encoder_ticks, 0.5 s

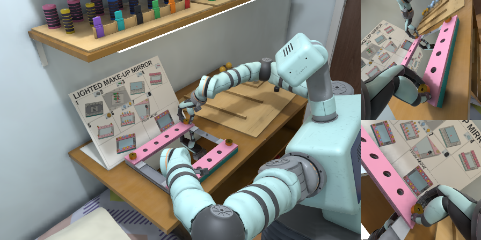R joints 106 42 -71 95 86 -99 105, 629 -17 48, 0 -1 -100, 100 5 0, 20, tips 12 23 104, 17 56 105, 4 55 105. L joints 81 117 -65 137 111 -42 15, 444 285 47, 0 0 -100, -78 63 0, 19, tips 14 -24 104, 16 -55 105, 2 -55 105. Torso joints 95. Base. Camera -12 803 754, 53 -64 -56, -79 -61 -5
3249,2523,1245,3127,3032,925,3245,20,12,23,104,17,56,105,4,55,105,2968,3380,1309,3608,3316,1566,2219,19,14,-24,104,16,-55,105,2,-55,105,95,0,0,2048

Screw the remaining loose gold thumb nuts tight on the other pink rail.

3250,2522,1245,3127,3033,924,3245,5,15,42,98,17,42,101,4,49,103,2977,3369,1299,3571,3440,1549,2037,4,16,-57,88,16,-33,96,3,-45,101,95,0,0,2048
